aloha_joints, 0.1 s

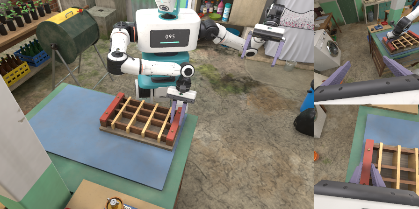R joints 91 8 -96 95 -109 93 114, 475 -7 948, 32 -16 -93, -44 -90 0, 31. L joints -5 63 65 123 -72 104 -8, 344 390 1192, 63 -44 -64, -57 -82 0, 128. Torso joints 391. Base. Camera 1147 -200 1701, -73 10 -68, 12 99 2
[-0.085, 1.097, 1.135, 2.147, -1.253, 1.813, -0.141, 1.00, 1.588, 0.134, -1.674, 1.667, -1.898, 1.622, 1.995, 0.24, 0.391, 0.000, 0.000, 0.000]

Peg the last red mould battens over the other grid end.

[-0.085, 1.098, 1.134, 2.146, -1.253, 1.813, -0.141, 1.00, 1.586, 0.133, -1.677, 1.665, -1.900, 1.620, 1.995, 0.32, 0.391, 0.000, 0.000, 0.000]
